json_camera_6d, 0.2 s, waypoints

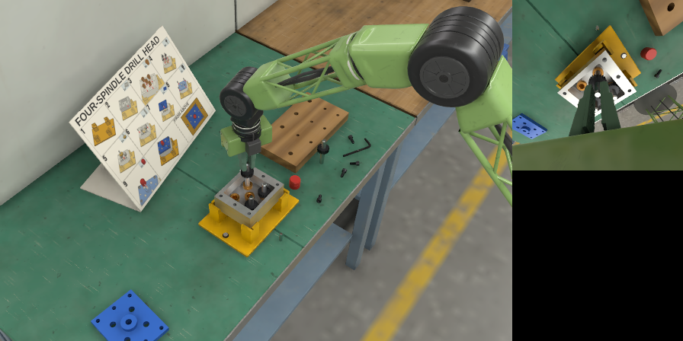R -22 -6 1418, 0 66 75, 90 -33 29, 11. Base. Camera 1202, 0 -66 -75
{"arm": {"position": [-0.022, -0.006, 1.418], "rotation": [-0.443, -0.675, 0.590, 0.897, -0.332, 0.293], "gripper": 0.011}, "base": [0.000, 0.000, 0.000]}

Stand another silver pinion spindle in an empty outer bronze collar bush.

{"arm": {"position": [-0.022, -0.003, 1.421], "rotation": [-0.430, -0.681, 0.593, 0.903, -0.321, 0.287], "gripper": 0.000}, "base": [0.000, 0.000, 0.000]}
